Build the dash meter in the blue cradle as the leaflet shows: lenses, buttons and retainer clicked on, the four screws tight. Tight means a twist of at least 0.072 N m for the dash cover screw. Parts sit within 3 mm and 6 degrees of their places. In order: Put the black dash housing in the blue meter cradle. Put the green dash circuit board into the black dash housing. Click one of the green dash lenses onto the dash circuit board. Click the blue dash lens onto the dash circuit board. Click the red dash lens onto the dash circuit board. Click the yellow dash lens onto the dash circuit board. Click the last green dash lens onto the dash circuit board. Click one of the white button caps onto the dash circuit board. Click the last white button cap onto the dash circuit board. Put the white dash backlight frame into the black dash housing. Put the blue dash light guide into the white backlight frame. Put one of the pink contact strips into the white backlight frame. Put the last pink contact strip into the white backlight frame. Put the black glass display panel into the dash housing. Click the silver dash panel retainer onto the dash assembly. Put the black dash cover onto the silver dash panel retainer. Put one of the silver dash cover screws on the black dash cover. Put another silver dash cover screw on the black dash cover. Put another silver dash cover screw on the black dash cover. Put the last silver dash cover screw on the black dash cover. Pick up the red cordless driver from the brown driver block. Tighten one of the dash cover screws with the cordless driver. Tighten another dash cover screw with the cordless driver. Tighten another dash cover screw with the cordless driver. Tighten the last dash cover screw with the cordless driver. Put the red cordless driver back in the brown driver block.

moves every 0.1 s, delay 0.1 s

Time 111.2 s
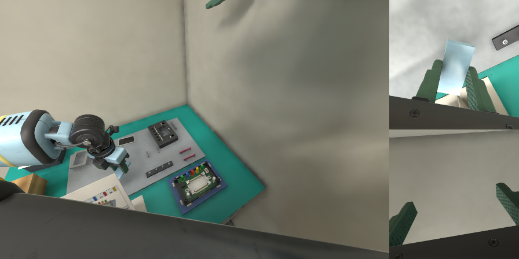C546 R503492380454534582530593479110e565479267 L433619313500600499596500471033e365548280

L552500509500516500500e536500547
L553499507500516499500e539500543
L554500504500516499500e542500540
L554500500500516500500e545501536
L553499495500516500500e546501531
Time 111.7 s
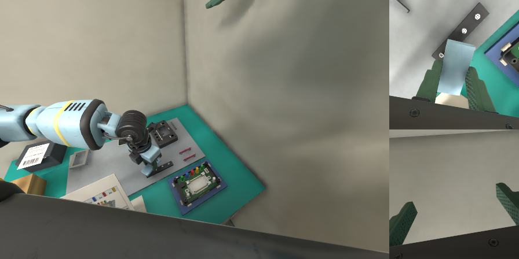C546 R503492380454534582530593478110e565479267 L461619315499600499583500444033e388547303

L553500491500516499500e547501527
L551501487500516499500e548503524
L551499486501516500500e549502521
L549499485501515500500e550502516
L546501484500515499500e547503512
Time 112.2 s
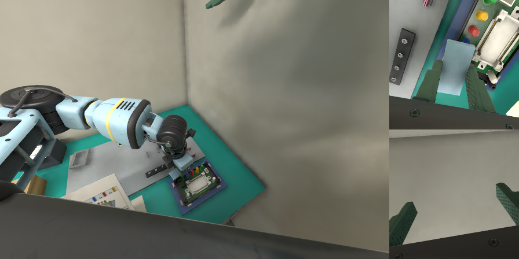C546 R503492380454534582530593478110e565479267 L489619309499600500563501422033e415548315

L537505487500513499500
L526511490500510500500
L516514495
L508517497
L503515499
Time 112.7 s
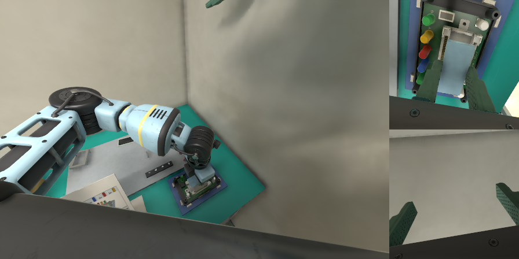C546 R503491380454534582530593479110e565479267 L502625304499600500551500414033e429553318

L501512499
L500507500
hold
hold
hold
L500503500
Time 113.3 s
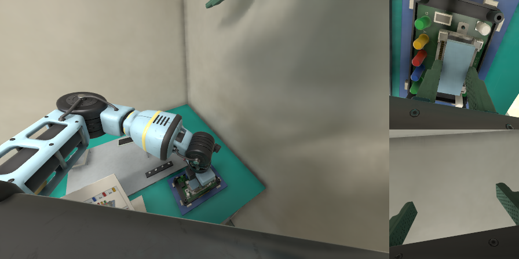C546 R503492380454534582530593479110e565479267 L502628304499600500551500414033e429555318

L500506500
L499507500
L500507500
L500507500
L500507500
